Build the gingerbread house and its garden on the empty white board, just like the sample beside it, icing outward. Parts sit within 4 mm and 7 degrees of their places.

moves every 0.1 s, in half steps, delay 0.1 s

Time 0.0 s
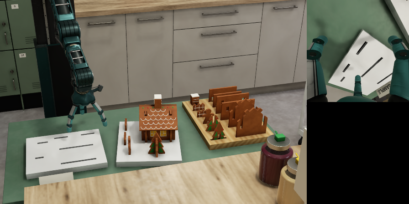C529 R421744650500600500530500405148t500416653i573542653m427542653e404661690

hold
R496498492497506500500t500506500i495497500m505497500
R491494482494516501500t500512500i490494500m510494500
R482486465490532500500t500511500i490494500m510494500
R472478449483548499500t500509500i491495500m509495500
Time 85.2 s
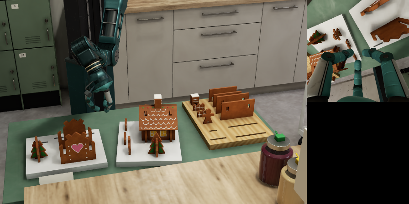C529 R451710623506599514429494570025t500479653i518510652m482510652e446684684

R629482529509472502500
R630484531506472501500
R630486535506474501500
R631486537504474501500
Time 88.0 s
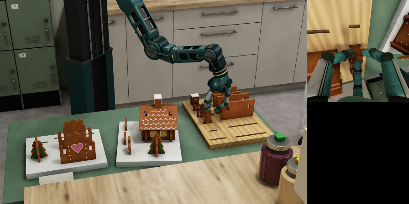C529 R552741667474596499407475528026t500479653i518511652m482511653e494686707

R491532498t500505500i496498500m504497500
R493522497t500505500
R498512498t500505500i496497500m505497500
Rt500505500i496497500m505497500
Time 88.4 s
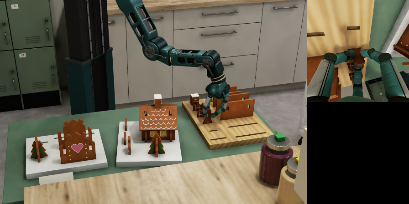C529 R550746667474597499407475528017t500484653i515509653m485509653e493687707

Rt500505500i496497500m505497500
Rt500500499i495497500m501500500
Rt500499499i495497499m500500499
Ri494497499
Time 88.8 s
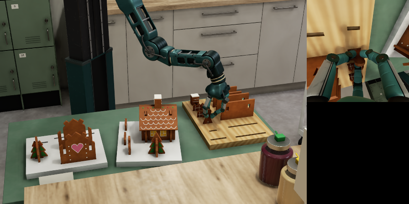C529 R551746667474597499407475528012t500486652i511506653m486508654e493687707

Rt500502499i497498498m505497498
Rt500507497i492496495m511494495
Rt500510496i488493492m516491492
Rt500510495i486492491m517490490
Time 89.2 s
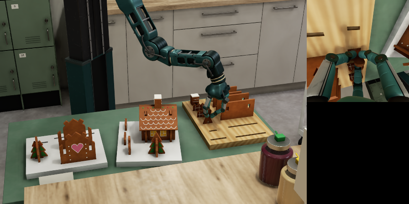C529 R551746667474597499407475528007t500489651i508505652m487507653e493687707

Rt500508496
Ri488493493
R500496500
R500490500
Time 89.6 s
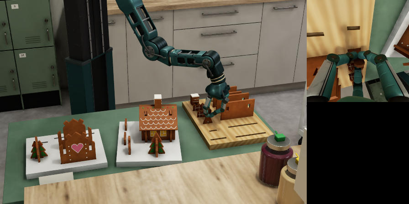C529 R550746667474597499407475528005t500491650i507504651m487508653e493687707

R500482500
R500476500
R500468500
R500468500
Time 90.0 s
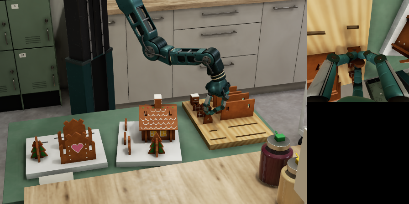C529 R550742667474597499407475528005t500491650i507504651m487508653e493687707

R500478500
hold
hold
hold
R490488500498502500500
